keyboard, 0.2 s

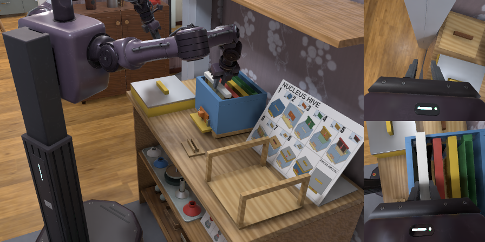R 165 692 1400, -15 90 41, 94 0 35, 23. L -118 664 1864, 33 92 23, 57 0 -82, 34. Base. Camera 900, 1 53 85, 100 -1 0

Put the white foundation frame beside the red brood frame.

R> f7 w2 k1 x23
